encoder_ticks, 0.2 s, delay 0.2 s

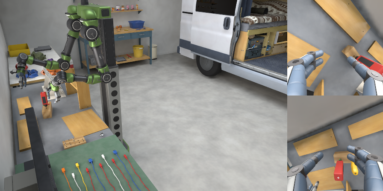R joints -5 19 97 45 -89 118, 609 -78 298, 14 16 -98, -24 -95 -19, 60, tips 0 -39 146, 12 38 147, -12 38 146. L joints -1 -20 125 40 -70 120, 419 137 220, 22 -11 -97, 54 -81 22, 60, tips 0 40 146, 12 -37 147, -12 -38 147. Torso joints 750. Base. Camera 580 1957 1045, -44 -79 -43, -87 49 -1
1995,2263,3147,2566,1035,3387,60,0,-39,146,12,38,147,-12,38,146,2041,1826,3470,2500,1254,3419,60,0,40,146,12,-37,147,-12,-38,147,750,0,0,2048

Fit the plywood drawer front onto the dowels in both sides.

1995,2262,3147,2565,1036,3386,60,0,-39,145,12,38,147,-12,38,146,2040,1825,3469,2501,1255,3418,61,0,40,146,12,-38,147,-12,-37,146,742,0,0,2048
